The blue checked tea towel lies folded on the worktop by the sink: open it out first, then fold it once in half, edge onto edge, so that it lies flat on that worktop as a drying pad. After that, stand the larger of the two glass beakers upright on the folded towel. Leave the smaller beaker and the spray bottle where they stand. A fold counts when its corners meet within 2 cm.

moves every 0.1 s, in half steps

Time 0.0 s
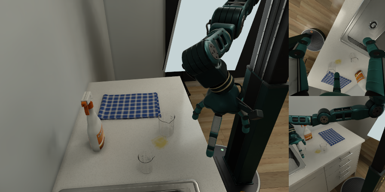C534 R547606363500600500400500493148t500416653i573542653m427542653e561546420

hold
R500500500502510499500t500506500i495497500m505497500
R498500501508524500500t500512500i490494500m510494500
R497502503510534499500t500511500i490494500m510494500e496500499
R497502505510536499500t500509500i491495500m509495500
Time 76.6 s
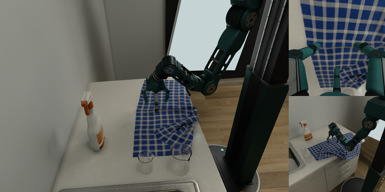C534 R505657471500600499586499449100t500442652i551529652m450529653e569638480

R486506578503522501500
R486506576500522500500
R486508576500522500500
R486508576502522499500
R488506575502520499500
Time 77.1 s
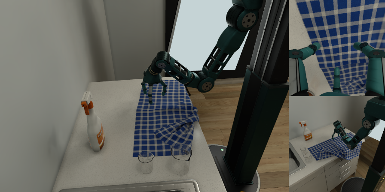C534 R501659492501600500573499432100t500442652i551529652m450529653e567639487

R487506573501520502500
R488508571501520502500
R490512562502518499500
R491518551502514499500
R493524538500510500500
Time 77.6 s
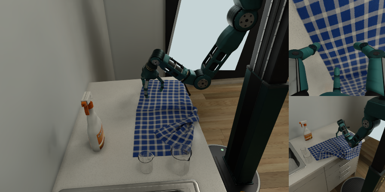C534 R498662508500600500561500421100t500442652i551529652m450529653e565638494

R496526526500508500500
R498526515
R500526506
R500516500
hold
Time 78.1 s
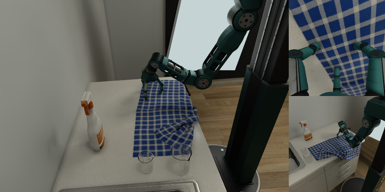C534 R498668511500600500559500419100t500442652i551529652m450529652e567639495

R500504500
hold
R496504499
R477504499502496499500
R454504500502492499500
R444504501500490500500i499499500
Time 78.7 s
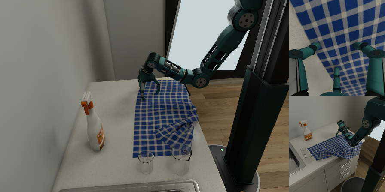C534 R493668511500600500562500421100t500442652i551530652m450529652e563637495

R442504501500490500500
R441504499503490501500i498499500
R441504499503488501500
R444504501502488499500i498499501
R444504501500490500500
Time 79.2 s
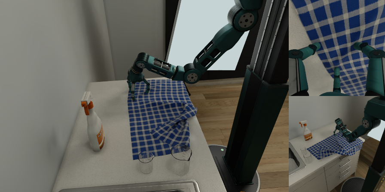C534 R476668511501600500570499429100t500442652i551529652m450529652e552630496

R442504501501490502500
R442504501503490501500i498499500
R442504501503490501500i497498500
R446504500501490502500
R466504500m499500501
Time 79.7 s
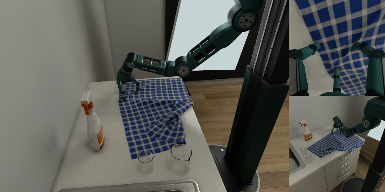C534 R462668512500600500576500435099t500442652i550529652m449529652e541620497

R487504500
R497504499501498502500
hold
R500504500502500499500
hold
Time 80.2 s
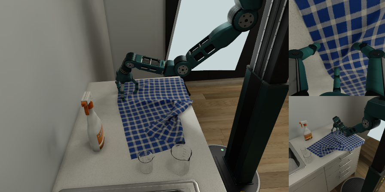C534 R461667512500600500577500436099t500442652i549529653m449530653e540619497

hold
Ri501500500
hold
Rm501500499
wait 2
Ri501501500
hold
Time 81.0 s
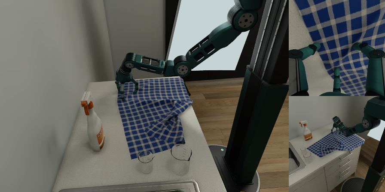C534 R461668512500600500577500436099t500442652i550529652m449529652e540619497

R492504500
R476504505500498500500
R463504509500496500500m501500501
R457504509500494500500
R466504506
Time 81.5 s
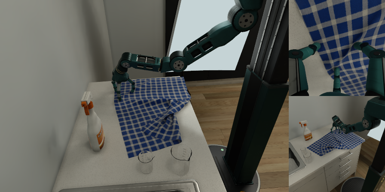C534 R455668513501600500578499438100t500442652i551530652m449529652e534612498

R484504503
hold
hold
R505466490502498499500t500502500i497498500m503498500
R513432475502494499500t500508500i492496500m507496500
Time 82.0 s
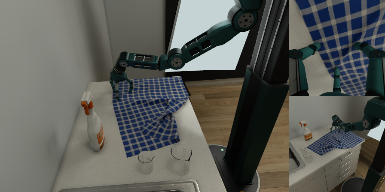C534 R453667513501600500579499438100t500442652i551530652m450529653e533610498

R528440447502488499500t500511500i489494500m510494500
R545472423503482497500t500511500i489494500m510494500
R552492411505480494500t500511500i490494500m510494500
R551498409505480494500t500511500i490494500m510494500
R551500409503480495500t500511500i490494500m510494500
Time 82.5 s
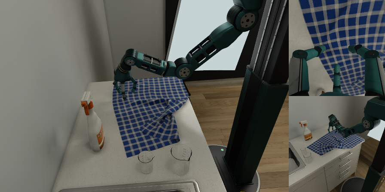C534 R464657493502600503588500452066t500459652i536521652m464521653e541620488

R552502411503480495500t500505500i496498500m504498500
R551502413503480495500t500510498i487492496m513492496
R552500411503480495500t500501500i498499500m502499500
R551498409501480496500t500504501i497498501m503498501
R550500411501480496500t500508498i491495497m509495497
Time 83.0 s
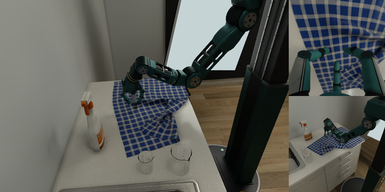C534 R478657469505600507595498469046t500467652i527516652m473515652e550626477

R550500411503480495500t500501501i500500501m500500501
R551500413503482495500t500499501
R549500414503482495500m495503502
R544500419503482495500t500499500
R539500431501484496500
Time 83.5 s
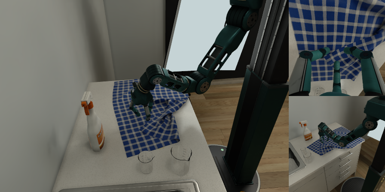C534 R492657445507599511599494487044t500469653i526515653m474515653e556628467

R533500444501488497500
R520500469
R505500490499498498500
hold
hold
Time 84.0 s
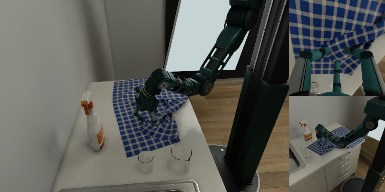C534 R497657438508599512599493492045t500469652i527515653m473515653e558627463

hold
hold
R496526493500502500500
R492550488500504500500
R495552489500504500500
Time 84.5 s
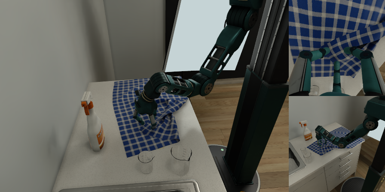C534 R496661437508599512599493491045t500469652i527515653m473515653e559628463

R498538492
R499522498
hold
hold
hold
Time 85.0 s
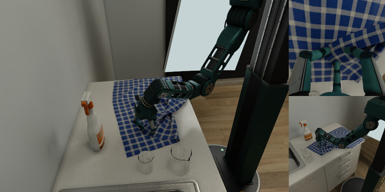C534 R495667435508599511599493490044t500470652i527515653m474515652e559628463

R500506500t500502501i497498500m501499501
Rt500504501i495497500m503498501
R501506502t500504501
Rt500506500i495497500m504498500
Rt500506500i495497500m504497500
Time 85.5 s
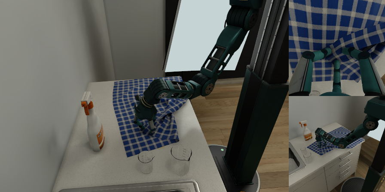C534 R495667435508599511599493490035t500474653i522513653m477513652e559628463

Rt500506500i495497500m504498500
Rt500506500i495497500m504498500
Rt500506500i495497500m504498501
Rt500506500i495497500
Rt500505500i495497500m504498501
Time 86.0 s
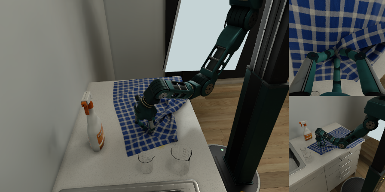C534 R495667435508599511599493490018t500484653i515509653m483510652e559628463

Rt500505500i495497500m504498500
Rt500506500i495497500m504497500
Rt500506500i494497500m505497500
Rt500501499i493496499
R503508501i492496498m506497499
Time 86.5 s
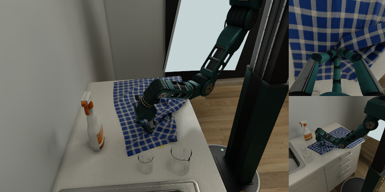C534 R495667435508599511599493490008t500488654i510506654m488507653e559628463

Ri492495498m506497499
Ri497498498
R503504501m505497500
R504492501m505497500
R508478500
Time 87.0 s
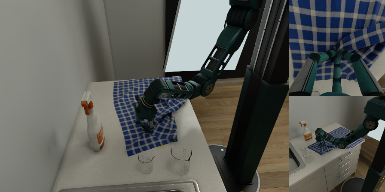C534 R496667435508599511599493490003t500486653i508504653m493504653e560628463

R514468498m506497499
R518468497t500507497i492495496m508495495
R520470496t500516491i480489486m520489485
R518472497t500525485i471483476m529483474
R510482499t500527483i469482473m532482471
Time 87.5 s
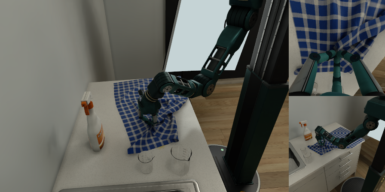C534 R500658434508599511599493490000t500487653i506504653m495503653e560628462

hold
R500498500
hold
R500500500
hold
hold
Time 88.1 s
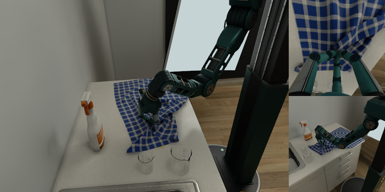C534 R500657434508599511599493490000t500487652i506503652m495503653e560628462

R492512500
R484526503
R482530503
R482530503
R484530503
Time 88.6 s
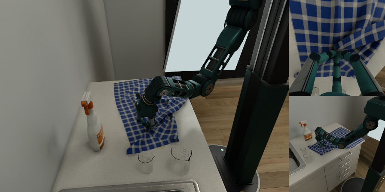C534 R496664435509599512599492490000t500487652i506503652m495503653e559628463

R488530502
R492518500
R498506501t500526484
Rm531482472
hold
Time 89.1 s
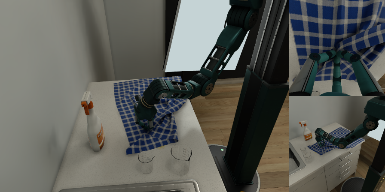C534 R495667435508599511599493490000t500487652i506504652m495503653e559628463

R498500501
hold
R500502500
hold
R500500500
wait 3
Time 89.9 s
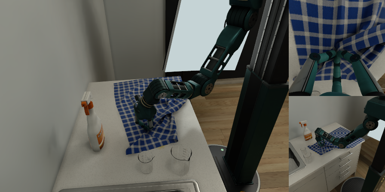C534 R495667435508599511599493490000t500487652i506504652m495503653e559628463

hold
Rt500521487i474485478m526485477
Rt500504495i494496492m505497492
Rt500485499i516509499m483510499
Rt500480501i522513501m479512500
Rt500478502i524514502m474515502
Rt500489501i514508501m485509501
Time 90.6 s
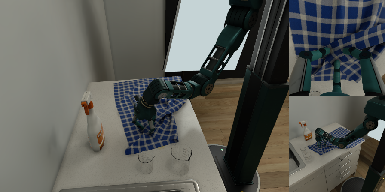C534 R495667435508599511599493490039t500470652i524514652m478513652e559628463

Ri505503500m493504500
hold
R500502500i499499500m501500500
R500504500t500504499i495497499m505497499
R500506500t500508498i490494497m510494497
Rt500509498i489494497m511494497
Rt500506499i494496498m506496498
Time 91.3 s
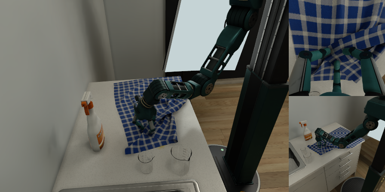C534 R495667435508599511599493490034t500473650i521512650m479512650e559628463

Rt500502500i499499500m501499500
Rt500500501i501501501m499501501
Rt500499501i503501502m498501502
Ri503502502m497502502
Rt500498501
hold
Rm498501501
Rt500498501i501501500
Rm498501501
R500502500
Rm498501501
R500502500
R498478494499498504500t500503499i495497498m504498499
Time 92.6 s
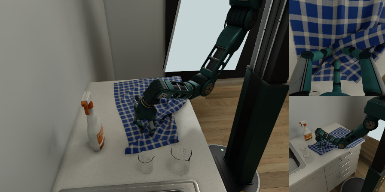C534 R495667435508599511599493490035t500474651i523513652m479512651e559628463

R495442485497492509500t500510497i487492495m512493495
R489440470494486514500t500517493i479488489m520489489
R485468459492480521500i483490491m517490491
R487492464493482519500t500491504i510506505m489506505
R493500483497490509500m484509509
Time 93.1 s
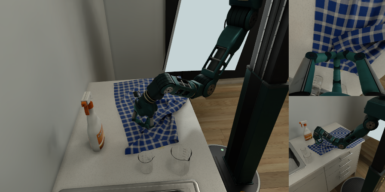C534 R492657428494600507600506502001t500489645i507504644m494504644e561628461

hold
hold
R493500485496492508500
R489502470494486514500
R489502464493482519500
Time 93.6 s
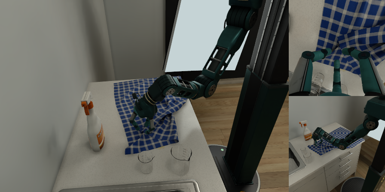C534 R490658423486599503599513509034t500474652i522513652m478513653e562629461

R487500464491482519500
R485500465491480519500
R485502465491480519500
R487502464491482519500
R487502466493484519500
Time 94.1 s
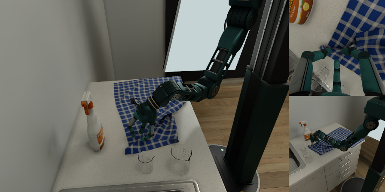C534 R486658413469595492591532525034t500474652i522513652m478513653e566632463

R492500480495488512500
hold
R500500500
hold
hold
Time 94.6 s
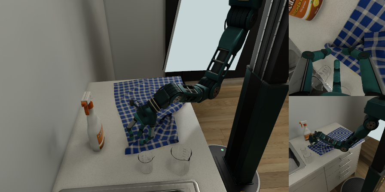C534 R484658410465593488588537529034t500474652i522513652m478513653e567633463

hold
R500502500
hold
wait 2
R481514493499502504500t500497500i503502500m497502500
R466526485497502509500
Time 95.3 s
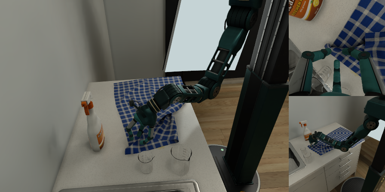C534 R483659410464592488588538528035t500474652i522513652m478513653e567632463

R464528484497502509500
R471526488498502507500
R484524495
R493522498499500503500
R498512501
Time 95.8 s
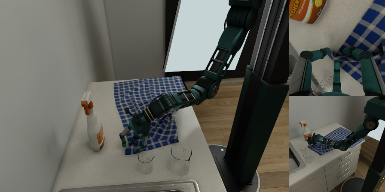C534 R476666407458590487586543527040t500471652i525514652m476514652e565631462

hold
hold
R500506500i501500501m498501501
R497506499t500497500i504502501m495503501
R486506494499502503500t500491500i510506501m489506501
R473504487498502507500t500488500i515509501m484510500
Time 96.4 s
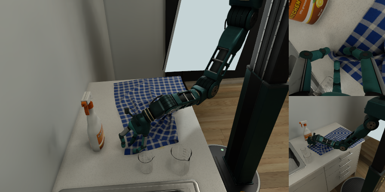C534 R475666406457589486586545526045t500468652i526515652m474515652e564630461

R468506485499502509500i515509501m483510500
R468506485498502507500i513508500m486508500
R468508485498502507500i510506500m490506500
R466510485498502507500
R466510485498502507500m496502501
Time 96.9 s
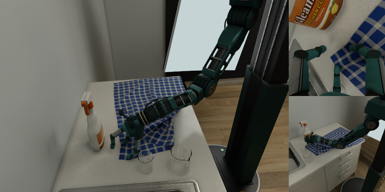C534 R467665402450586486582552524074t500459652i541524651m459524651e560625457

R468510485499502509500i502501501m498501501
R469510487499502509500i500500502m500500502
R471510488498502507500i499499502m501500502
R481510493i498499502m501499502
Ri498499501m501499501
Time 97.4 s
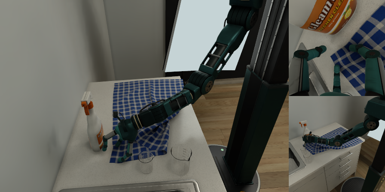C534 R459664399445582485579557522072t500459652i540523653m461523653e555619453

R498512501i497499501m501499501
Ri497498500m502499500
hold
Ri497499500m501499500
hold
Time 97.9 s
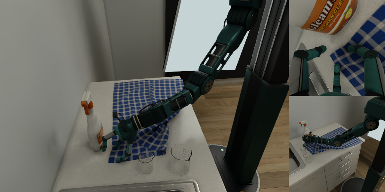C534 R459665399445582485579557521066t500459652i536521653m464521653e554619453

Rm501500500
hold
R506488505500502500500t500505500i495497500m505497500
R514452512501504496500t500511500i490494500m509495500
R525434528503506489500t500512500i489494500m510494500
R541454550504510480500t500505500i497498500m504498500
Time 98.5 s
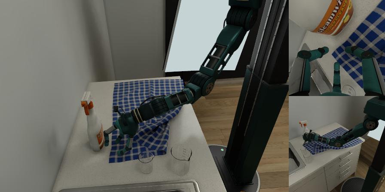C534 R462657402448584487582554520048t500468652i528516653m471517652e557622455

R549478564506512471500t500507498i490494497m510494497
R548488567507514469500t500502500i497498500m502499500
R544496562505514469500t500503499i495497498m504498499
R539504553504514467500t500512496i486492493m514492494
R537508545504514467500t500501500i499499500m501500500
